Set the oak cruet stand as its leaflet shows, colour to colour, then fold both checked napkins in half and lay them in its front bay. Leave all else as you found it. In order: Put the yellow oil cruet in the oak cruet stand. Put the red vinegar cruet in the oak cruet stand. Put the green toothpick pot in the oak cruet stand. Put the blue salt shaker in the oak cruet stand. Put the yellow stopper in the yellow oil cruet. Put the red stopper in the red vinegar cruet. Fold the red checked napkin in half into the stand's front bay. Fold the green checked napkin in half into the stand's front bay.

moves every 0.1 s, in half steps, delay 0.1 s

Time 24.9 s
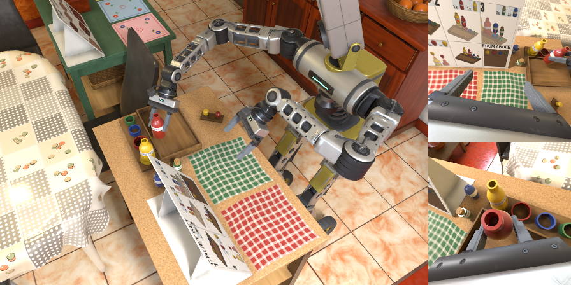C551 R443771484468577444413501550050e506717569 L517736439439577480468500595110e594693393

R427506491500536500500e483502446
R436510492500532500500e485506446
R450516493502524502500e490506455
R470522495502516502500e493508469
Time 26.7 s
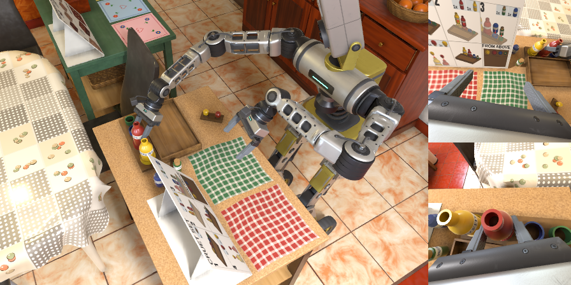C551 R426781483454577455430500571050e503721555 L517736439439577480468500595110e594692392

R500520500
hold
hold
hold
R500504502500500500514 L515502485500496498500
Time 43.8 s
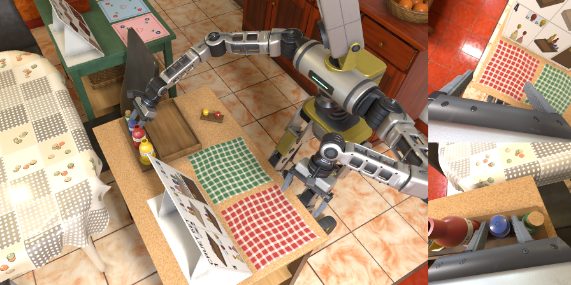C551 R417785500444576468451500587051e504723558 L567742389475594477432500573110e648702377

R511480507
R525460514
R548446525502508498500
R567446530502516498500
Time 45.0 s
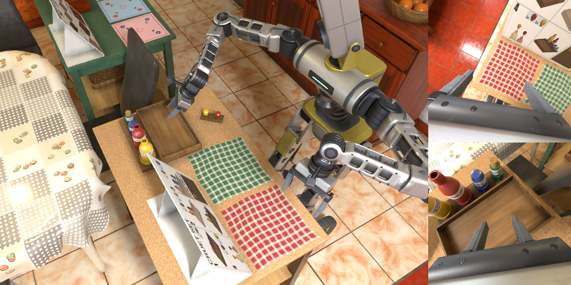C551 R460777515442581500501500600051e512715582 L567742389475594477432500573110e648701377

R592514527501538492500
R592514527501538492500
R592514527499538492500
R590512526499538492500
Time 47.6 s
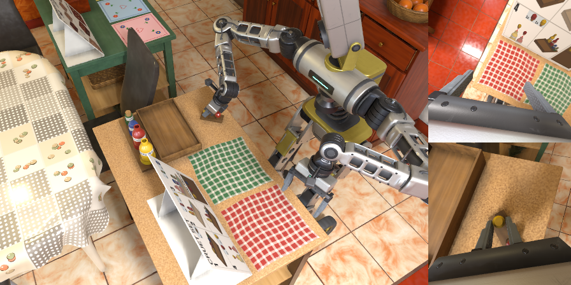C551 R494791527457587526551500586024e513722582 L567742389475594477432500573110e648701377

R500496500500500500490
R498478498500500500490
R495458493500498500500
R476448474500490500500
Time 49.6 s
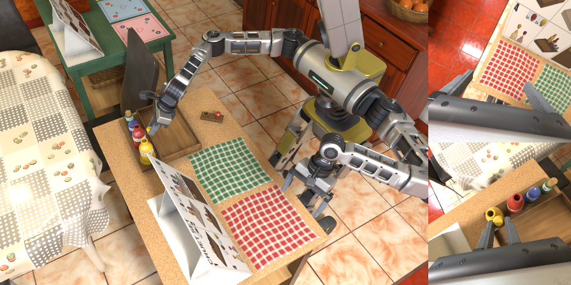C551 R441757470451587490479500598024e501711538 L567742389475594477432500573110e648701377

R482510482500494502500
R493512493
R498504498500498500500
hold
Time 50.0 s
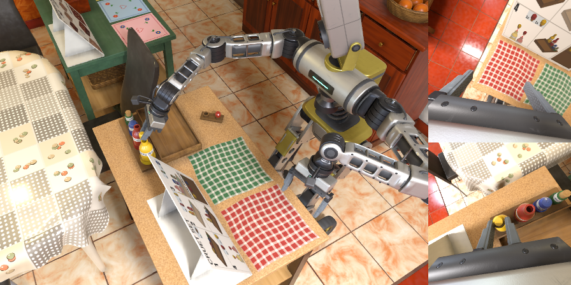C551 R437758466451586488475500597024e502712534 L567742389475594477432500573110e648701377

hold
hold
R504510500
R508518501
R506524501
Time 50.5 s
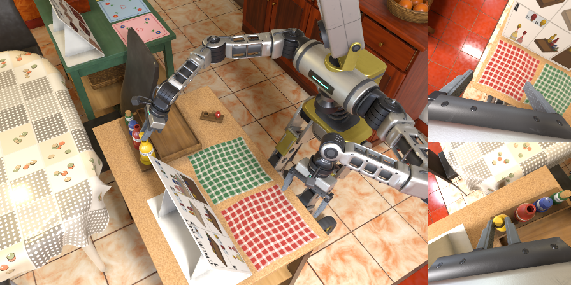C551 R438759466451587488475500597024e502713535 L567742389475594477432500573110e648701377

R502524500
R500524502
R500530502
R500532502
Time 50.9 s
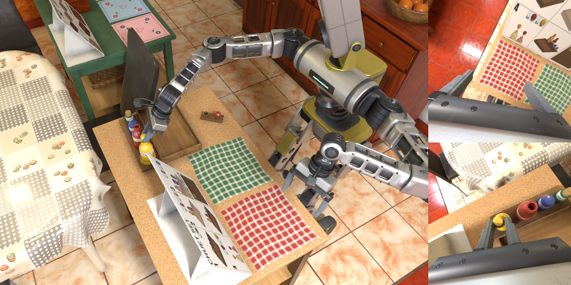C551 R438761466450585487474500597024e502714536 L567741389475594477432500573110e648701377

hold
hold
hold
R502504500500500498515
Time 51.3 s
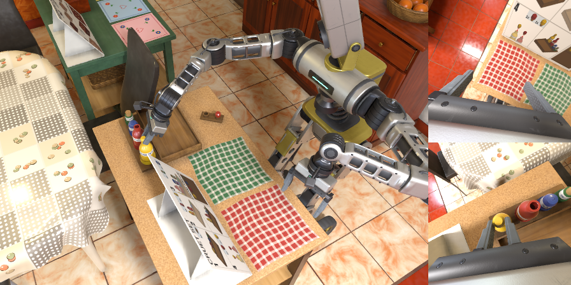C551 R438764466451586487475500597024e502715535 L567742389475594477432500573110e648701377

R502506500500500498512
hold
R500498500
R502494500
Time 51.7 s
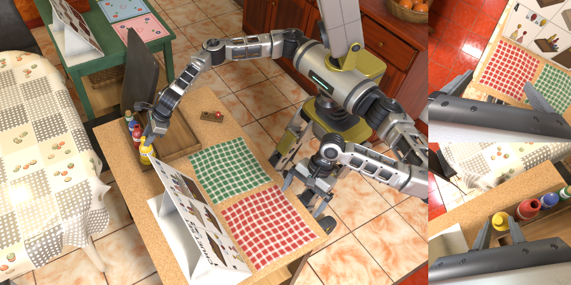C551 R438765466451586487475500597036e502715535 L567742389475594477432500573110e648701377

R510478503e497484508
R521464510500504500515e498478522
R544468528500514500500e496480540
R566486546500524500500e499488556
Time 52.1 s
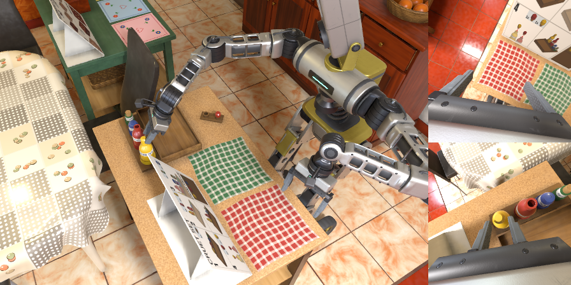C551 R442760468451586488477500597051e501711540 L567741389475594477432500573110e648701377

R577508559500530498500e501496558
R578524564500534498500
R578532566500536498500
R578534566500538500500
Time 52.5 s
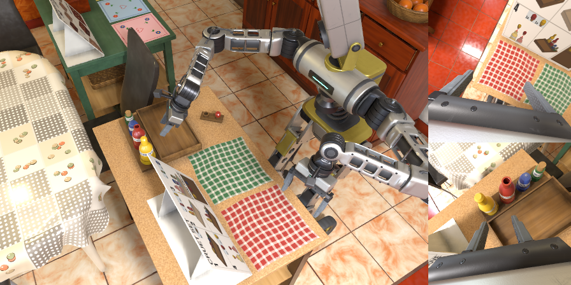C551 R458762480450586499499500600051e502712552 L567741389475594477432500573110e648701377

R580532566502538500500
R580534566502536498500e507514535
R580532566500536498500e507510533
R580532566500536498500e507512529
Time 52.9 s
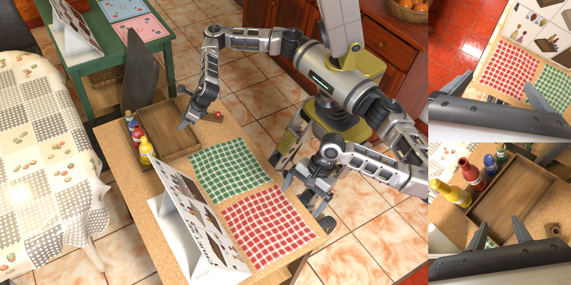C551 R475768494451586513526500597051e503715560 L567741388475594477432500573110e648701377

R582534566502538498500e508520527
R582532566500538500500e508518521
R580532564500536500500
R578532564502536498500
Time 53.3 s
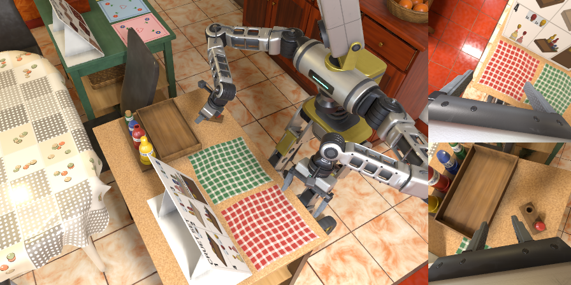C551 R493775508456586525551501586051e505719566 L567742389475594477432500573110e648702377

R573528557502532498500
R562524548500528498500
R543518534500520500500
R528510521500512500500
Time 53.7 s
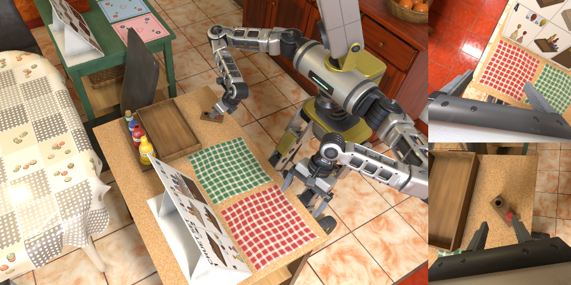C551 R507781519463587534569500573051e507723569 L567741389475594477432500573110e648702377

R513506509
R504502502500502498500
hold
hold
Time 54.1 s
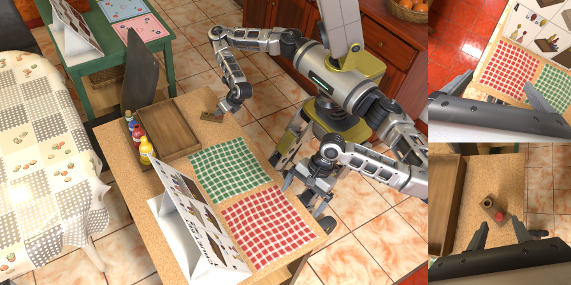C551 R510782521465587536571500570051e507724570 L567742389475594477432500573110e648702377

hold
R496516504
R493532507
R491536509
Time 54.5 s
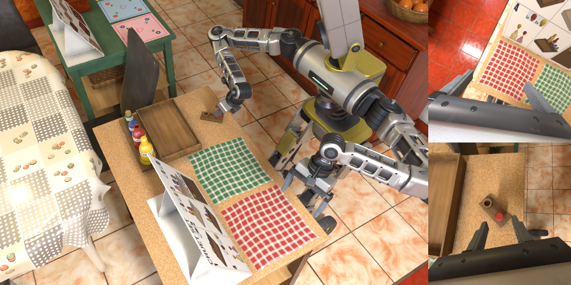C551 R509784522465587536571500570051e508725570 L567742389475594477432500573110e648702377

R491530509
R493524509e503498506
R493518507
hold
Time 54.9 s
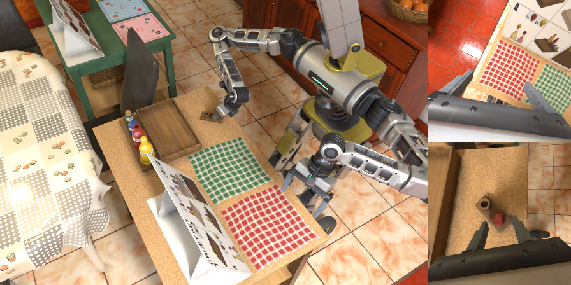C551 R507790524465587536571500570051e509725572 L567741389475594477432500573110e648701377

hold
R500500500
R500500500500500500460
R500500500500500500460
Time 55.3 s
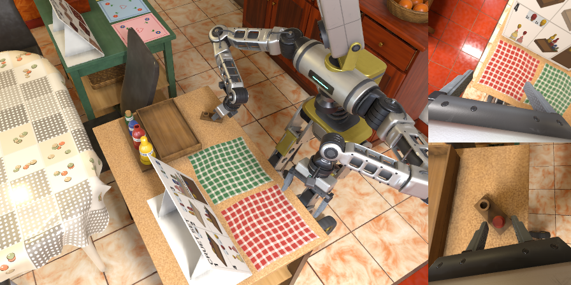C551 R507791524465587536571500570042e509725572 L567742389475594477432500573110e648701377

R500500500500500500460
R500500500500500500490
R498488500500500500490
R498466498500500500490
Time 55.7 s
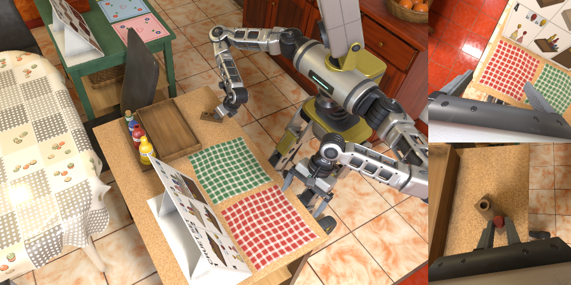C551 R507790524465587536571500570024e509725572 L567742389475594477432500573110e648701377

R479450488500494500500
R448446475500486500500
R423452463500478500500
R412460456500474502500
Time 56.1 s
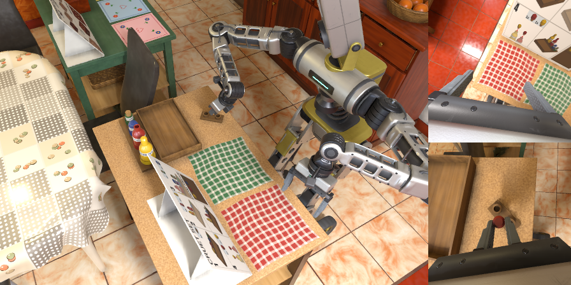C551 R497779519462587532564500577024e508720572 L567742389475594477432500573110e648701377

R408466451500474502500e488476477
R408468451500474502500
R408466451500472500500
R408466451500472500500
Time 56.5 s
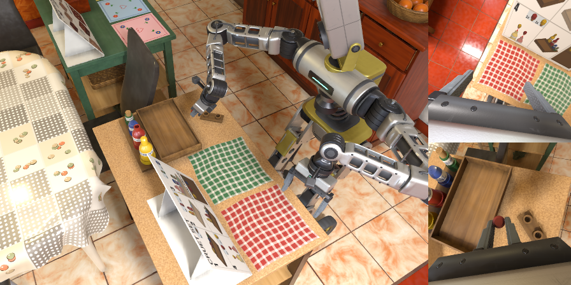C551 R477772509457587524548499588024e505716567 L567742389475594477432500573110e648702377

R406468451500472502500
R408468451500472502500
R408468451498472502500e490484461
R408468451498472500500e490482457
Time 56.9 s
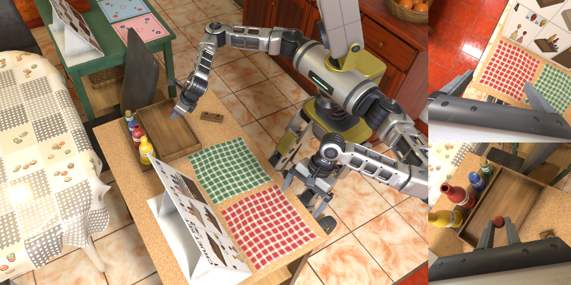C551 R457765498452587515529500596024e503713559 L567741389475594477432500573110e648702377

R408468453500472502500e490482453
R408468451500474502500
R414472454500476502500
R426478459500478500500
